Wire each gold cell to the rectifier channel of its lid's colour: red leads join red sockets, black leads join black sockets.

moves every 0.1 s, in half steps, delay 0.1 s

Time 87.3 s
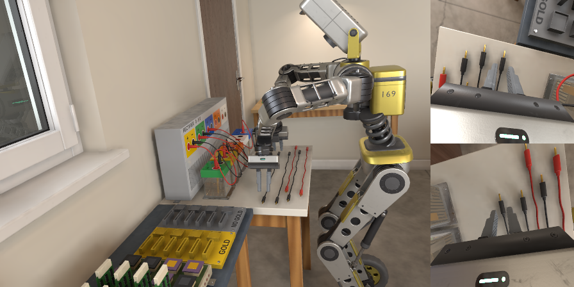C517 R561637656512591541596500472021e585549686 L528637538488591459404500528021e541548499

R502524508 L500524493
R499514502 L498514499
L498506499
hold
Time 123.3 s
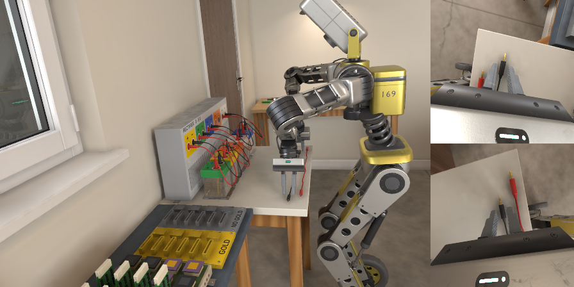C517 R587640655513591540596499471022e593553694 L550640534488591460405500530021e543554496

R499514502e509520505 L498512499
R498506499e509518505 L500506500
hold
hold
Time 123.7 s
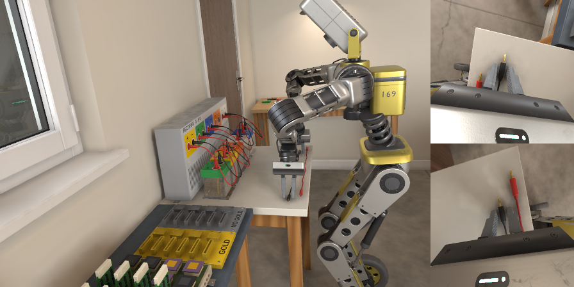C517 R587642656513590541596500470022e594557695 L550642534487591460405500530021e544556495

hold
R499502497499500502478 L502504501500500500478
hold
L500504500
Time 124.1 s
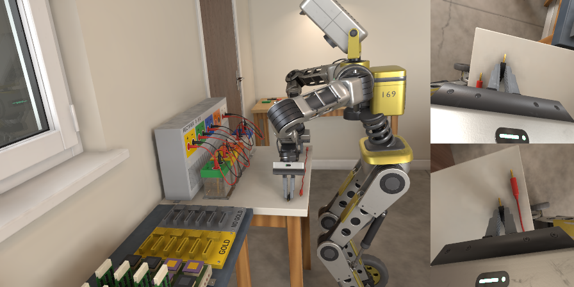C517 R587642656512591541596501470010e595557695 L550642534487590459405500530011e544556495

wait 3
R495472501 L494480503
R485442503498498499500 L487456511503498499500
R473416503499490502500 L481436524510494503500
R464406502498482503500 L479428536518490506500
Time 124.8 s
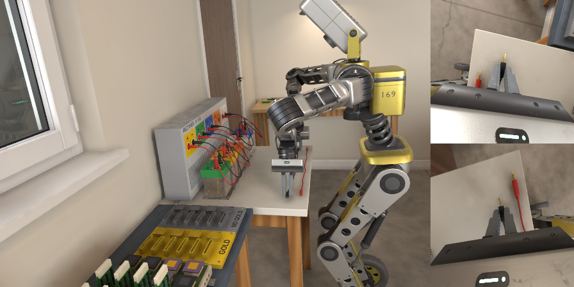C517 R585634656511591540596500472010e596551697 L548636536488591461404500529010e544552493

R457408502496476507500 L474428548525486508500
R452418502495472509500 L474434556530482508500
R451430501497468510500e517448507 L476444560533482508500e508472491
R450440498498468508500 L477452563533482508500
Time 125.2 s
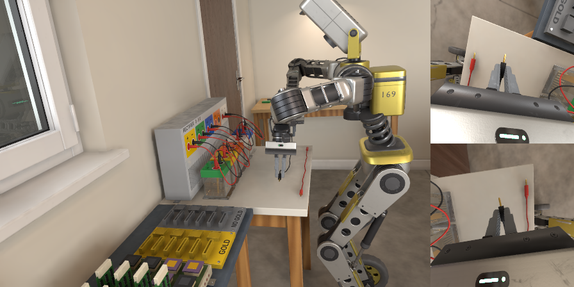C517 R577617657501592538599504487010e600542699 L544623545486596475402491519010e546547490

R450448498496470507500 L476458565532482509500
R449456500495470509500 L475464566532482509500
R449460500495468509500 L477466567532482509500
R450464498495468509500 L478470566532482509500
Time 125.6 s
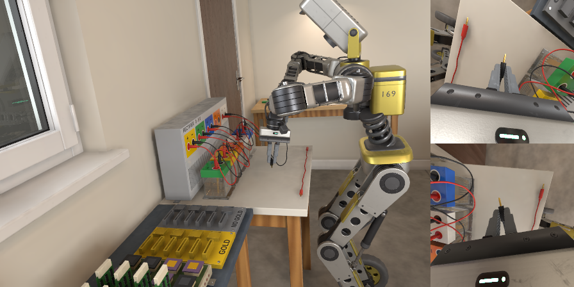C517 R566606656487593535599510510010e603535700 L539614558482598496402482503010e546544491

R448468497495470509500 L478474566532484509500
R448472497497470510500 L477476567532484509500
R447474499497468510500 L477478567532482509500
R449476500495468509500 L477480567532482509500
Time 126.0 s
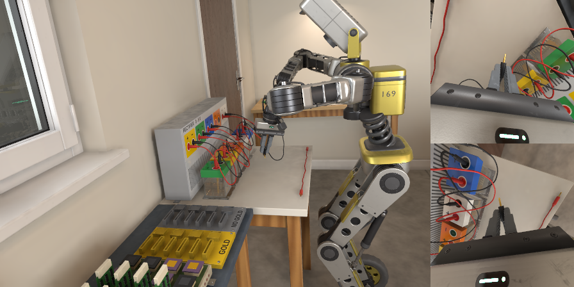C517 R555599656474593527593517532010e606532701 L534608573475595515404477485010e544544493

R449480500494468510500 L477482567533482510500e489506519
R447482499494470510500 L477484567534482509500
R446484501495470509500 L476486565533482508500
R444486500495468509500 L475488566532484509500
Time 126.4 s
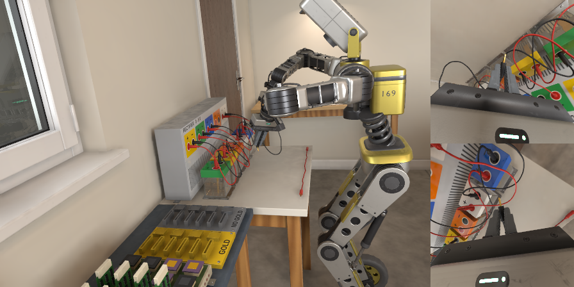C517 R544594656463591516582524552010e609532703 L529604587465588533409476467010e542546498

R444488500495468509500 L475488566532484509500
R443490502495470509500 L473490565532482509500
R442492501495470509500 L474492564532482509500
R441492502495468509500e491502495 L472496563533482510500
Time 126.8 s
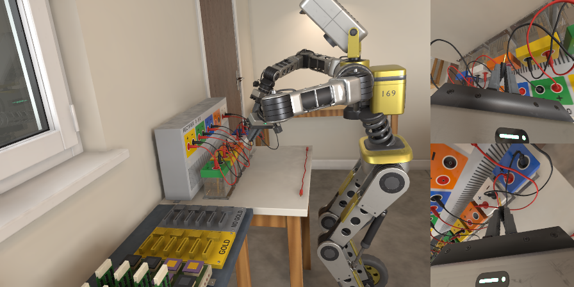C517 R532591656455589504567531568010e609534703 L523601601455576547415481450010e539552504

R438494503495468509500 L471498562533482510500e494544538
R435496504497468510500 L468500562532482509500e495544544
R434500505497468510500 L465502560532482509500e499546546
R430504508495470509500 L465506556532482509500
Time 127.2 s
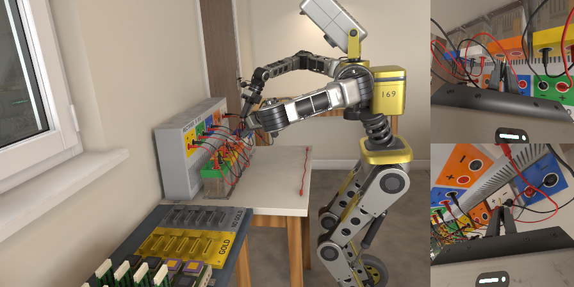C517 R519590657450586490547537580010e606535702 L517601615443560556424489436010e538561513

R432506509495474509500 L465510544527486509500
R438508510496478507500 L465512535524488507500
R454506510499486506500 L473512522514492504500
R470506508501492503500 L481508512506496501500
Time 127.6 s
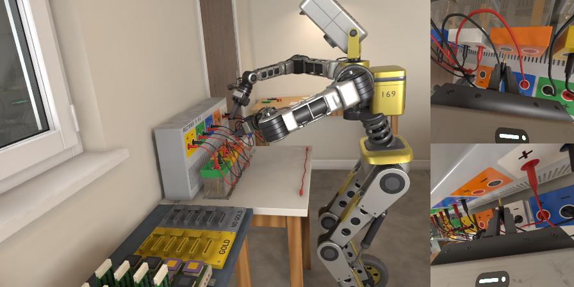C517 R504591659449583476528542586010e598541698 L509603626433543560433500426010e539573521

R484502504 L489504503
R492502502500500500500 L495502501
hold
hold
